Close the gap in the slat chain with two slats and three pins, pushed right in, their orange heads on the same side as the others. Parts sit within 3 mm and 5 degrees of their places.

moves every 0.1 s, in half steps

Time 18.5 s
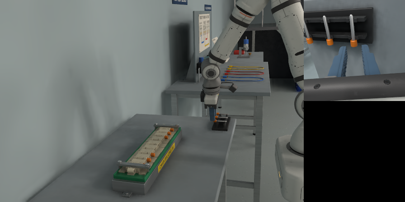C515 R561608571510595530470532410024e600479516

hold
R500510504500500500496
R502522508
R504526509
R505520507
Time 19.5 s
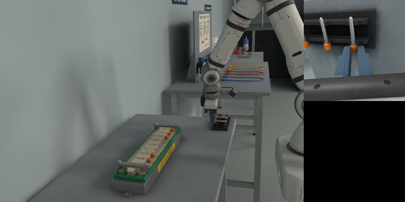C515 R562613572511595531470532410010e597481519

R501496498
R499476495499504502500
R494452490499514502500
R485442470496540502500
R473448447494566503500
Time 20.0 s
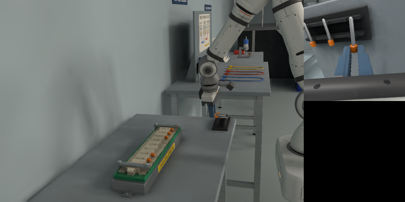C515 R560604568515595527453531417010e601479515

R462464431493586505500
R457478424491594507500
R456490421492598509500
R454496420494600510500
R452500421496600511500
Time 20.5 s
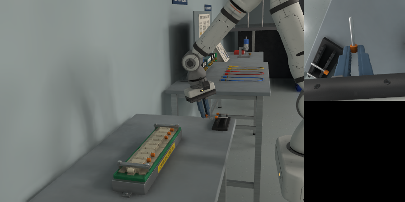C515 R549599549521598506405522479010e597479511

R450502422497600512500
R449502424498600511500
R449500424501600510500
R448502426503600511500
R450502427506600510500
